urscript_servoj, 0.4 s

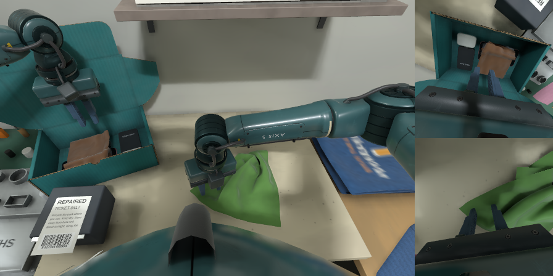R joints 77 20 -100 106 -106 80 71, 367 -25 13, 0 0 -100, 30 -95 0, 33. L joints 91 51 -89 93 -90 92 -119, 497 275 154, 1 1 -100, -33 95 1, 19. Torso joints 433. Base. Head -3 48. Camera 107 -4 499, 67 -4 -74, -5 -100 0
servoj([1.3467, 0.3575, -1.7423, 1.8579, -1.8512, 1.3960, 1.2421]) # right
rq_move(178) # right
servoj([1.5944, 0.8944, -1.5619, 1.6226, -1.5638, 1.5993, -2.0820]) # left
rq_move(210) # left
set_torso([0.433])
set_base([0.000, 0.000, 0.0000])
set_head([-0.0535, 0.8376])

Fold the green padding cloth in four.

servoj([1.3858, 0.3775, -1.7209, 1.9061, -1.8107, 1.4297, 1.1980]) # right
rq_move(177) # right
servoj([1.5884, 0.8900, -1.5552, 1.7398, -1.5548, 1.6008, -1.9194]) # left
rq_move(182) # left
